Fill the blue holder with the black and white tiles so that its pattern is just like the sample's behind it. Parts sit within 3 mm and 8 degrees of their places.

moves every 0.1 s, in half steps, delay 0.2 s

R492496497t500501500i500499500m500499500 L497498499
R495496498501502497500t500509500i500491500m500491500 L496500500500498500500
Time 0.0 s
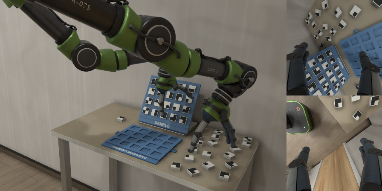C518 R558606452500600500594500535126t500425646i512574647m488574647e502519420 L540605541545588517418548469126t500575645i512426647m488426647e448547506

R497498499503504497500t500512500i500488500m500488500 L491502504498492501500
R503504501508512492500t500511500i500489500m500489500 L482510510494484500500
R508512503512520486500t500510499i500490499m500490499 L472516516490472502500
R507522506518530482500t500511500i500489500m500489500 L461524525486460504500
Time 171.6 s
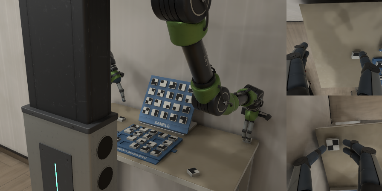C518 R630647555501600501447501415041t500471646i512530647m488530647e560577480 L464631640500600499577500437126t500575645i512426647m488426647e439566566

Rt500505500m500495500
Rt500501500i500498500m500499500
Rt500502499i500496499m500496499
Rt500505498i500493498m500494498
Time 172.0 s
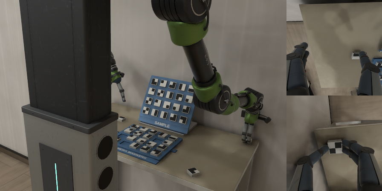C518 R631651556501600501447501415032t500478646i512527647m488527647e562576481 L464632640500600499577500437126t500575645i512426647m488426647e439566567

Rt500506497i500492498m500492498
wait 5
R501494508
R501480508
R496460506
R486438504498496501500
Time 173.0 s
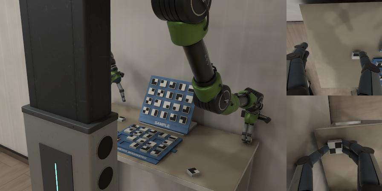C518 R631651556501600501447501415031t500478645i512526647m488527647e562575482 L464632640500600499577500437126t500575645i512426647m488426647e439566566

R456428499498490501500
R413438489498482501500
R372462478498474501500
R347480471498468501500
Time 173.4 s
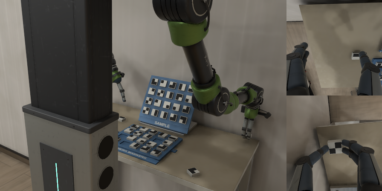C518 R629644556500600500448500415031t500477645i512526647m488526647e559577480 L464632640500600499577500437126t500575645i512426647m488426647e439567566

R336492471498462501500
R333498474499460503500
R334500476501456502500
R334500480501454502500
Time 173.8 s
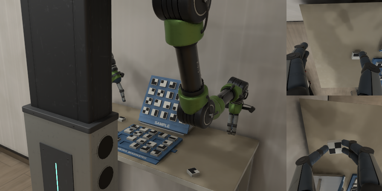C518 R606639553500600499463499407031t500477645i512526647m488526647e545586469 L464632640500600499577500437126t500575645i512426647m488426647e439567566

R333500483501452502500
R330500488499450503500
R329500491499446503500
R330500497499444503500
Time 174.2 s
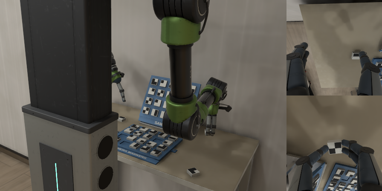C518 R578639549501600499488499401031t500477645i512526647m488526647e532590458 L464632640500600499577500437126t500575645i512426647m488426647e439567566

R331500501501442502500
R332500507501440502500
R332500512501440502500
R332500518501440502500
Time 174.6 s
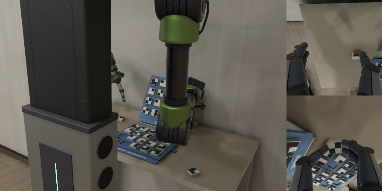C518 R554639549501600498515498401031t500477645i512526647m488526647e527591450 L464632640500600499577500437126t500575645i512426647m488426647e439567566

R334500522501442502500
R335500525501442502500
R334500528499444503500
R335502530499446503500
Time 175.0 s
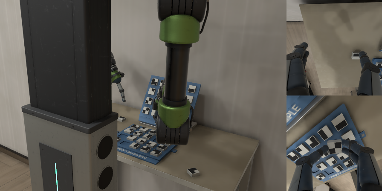C518 R522639552502600499551498414031t500477645i512526647m488526647e525591451 L464632640500600499577500437126t500575645i512426647m488426647e439567566

R345508528499450503500
R364516526501458502500
R397524519501468502500
R436528512501480502500
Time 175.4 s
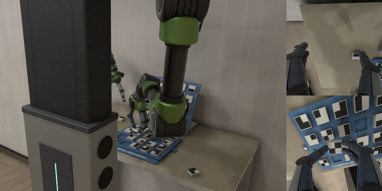C518 R495640557502600499575498434031t500477645i512526647m488526647e522590460 L464632640500600499577500437126t500575645i512426647m488426647e439567566

R467524505
R487514501
hold
R499500498501500502500
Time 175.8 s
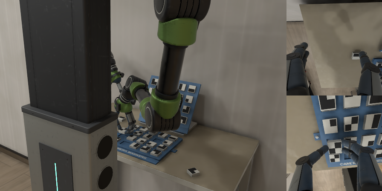C518 R482644560502600499584498445031t500477645i512526647m488526647e519588467 L464632640500600499577500437126t500575645i512426647m488426647e439567566

hold
hold
R498508496501500502500
R496516495503500503500
R496522495
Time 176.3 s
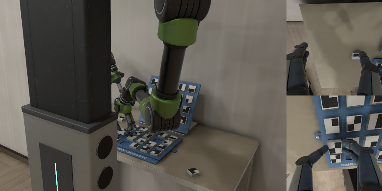C518 R481645560501600499584498446031t500477645i512526647m488526647e519588467 L464632640500600499577500437126t500575645i512426647m488426647e439567566

R498518494
R499514498
R501510497t500505499i500494499m500495499
R499506498t500502500i500498500m500498500
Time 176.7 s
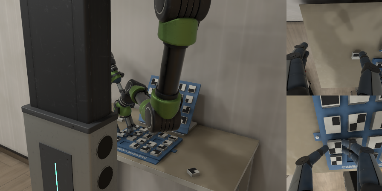C518 R480648560500600500584500446031t500477645i512526647m488526647e519588466 L464632640500600499577500437126t500575645i512426647m488426647e439567566

Rt500499500i500501500m500501500
Rt500498500i500502500m500502500
R501502497t500498500i500503500m500503500
hold
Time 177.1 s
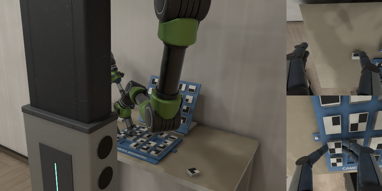C518 R480649560500600501584500446033t500476645i512526647m488527647e519588466 L464632640500600499577500437126t500575645i512426647m488426647e439567566

hold
hold
Ri500503500m500502500
hold
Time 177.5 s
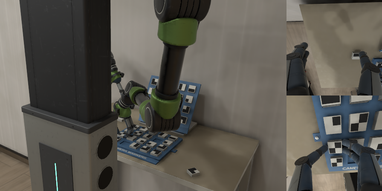C518 R480649560500600500584500446036t500475645i512528647m488528646e519588466 L464632640500600499577500437126t500575645i512426647m488426647e439567566

Ri500503501m500503501
Rm500503501
hold
hold
hold
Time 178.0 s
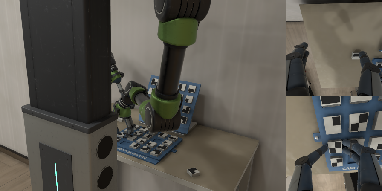C518 R480649560500600501584500446037t500475645i512529647m488529647e519588466 L464632640500600499577500437126t500575645i512426647m488426647e439567566

R501494497m500501500
R501482497i500501501
R501466497
R502452499t500499500i500498500m500498500
R505444513503502503500t500498500i500497499m500497500
R509438533508504503500t500494500i500502499m500501500
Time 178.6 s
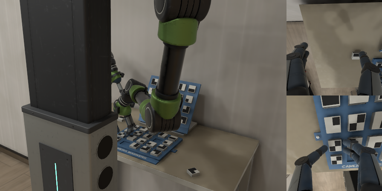C518 R480646560500600501584500446038t500474645i512530648m488530647e519588466 L464632640500600499577500437126t500575645i512426647m488426647e439567566

R517426556515506505500t500486500i500511499m500511500
R524410572519506503500t500479500i500520500m500520500 L499498498t500496500i500504500m500504500
R528392584521508504500t500474500i500525500m500525500 L495496504504502500500t500488500i500512500m500512500
R530376594523508503500t500473500i500527500m500527500 L488494512511506500500t500488500i500512500m500512500
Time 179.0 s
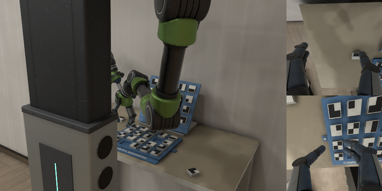C518 R482635566498600506583505444051t500465645i512534647m488534647e519588468 L464632640500600499577500437126t500575645i512426647m488426647e439567566

R532370597523508503500t500473500i500525500m500525500 L476488525520512500500t500489500i500511500m500511500
R533366599525508503500t500483500i500520499m500520499 L462484540531518502500t500489500i500511500m500511500
R531366600522506502500t500489499 L451476555543528504500t500489500i500511500m500511500
R529364601520506502500 L443470565551538509500t500489500i500511500m500511500
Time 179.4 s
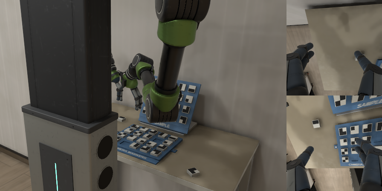C518 R487615582497598519580514441117t500432646i512566648m488566648e518585477 L461631643500600506575504434104t500561646i512440647m488440647e439567566

R523362601518504501500 L440462568557548513500t500489500i500511500m500511500
R516362602515502500500t500499500 L443458565559556517500t500489500i500511500m500511500
R507362601511500500500 L454458552557564522500t500489500i500511500m500511500
R498362600508500499500 L467458540552568526500t500489500i500512500m500512500
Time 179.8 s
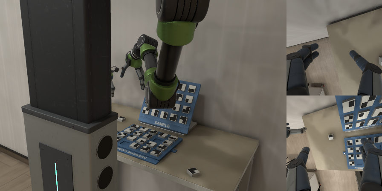C518 R491592600496595530578522441126t500425645i512574646m488574646e518578492 L452626655500594535557528423077t500548646i512454647m488454647e436570563

R487360599504498498500 L484466524545572529500t500488500i500512500m500512500
R474360593501496497500 L496472512537574532500t500491498i500507499m500507499
R463364583497492497500 L512482497532576534500t500497500i500503500m500503500
R455374569494490496500 L524490486526578537500t500492498i500506499m500506499
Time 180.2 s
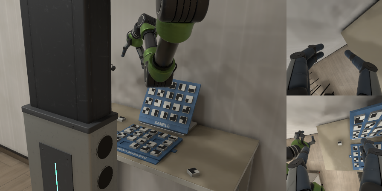C518 R491570618497594533578523442126t500425645i512574646m488574646e517564510 L446620663507580560519557420050t500534646i512467647m488467647e434573558

R454392550492490497500 L535498475520578537500t500483495i500514497m500514497
R458410535492492497500 L544506464514580538500t500495499i500504499m500504499
R466436518493494499500 L550516453508580540500t500506502i500497501m500497501
R478456509 L554524443502580540500
